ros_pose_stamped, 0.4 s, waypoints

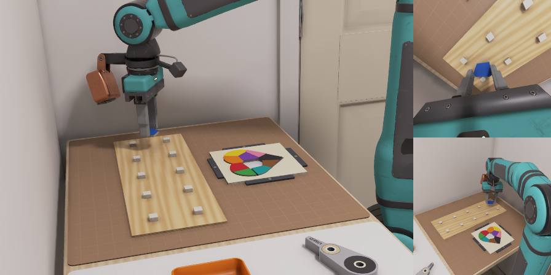R 408 -373 54, 0 0 -100, 74 67 0, 38. Camera 895 640 457, -49 -79 -36, -84 54 -5
pose: {position: {x: 0.4075, y: -0.3733, z: 0.0538}, orientation: {x: -0.405, y: -0.915, z: 0.000, w: 0.000}}
gripper: {position: 0.0382}

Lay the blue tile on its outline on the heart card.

pose: {position: {x: 0.3297, y: -0.2453, z: 0.0519}, orientation: {x: -0.623, y: -0.783, z: 0.001, w: -0.001}}
gripper: {position: 0.0353}
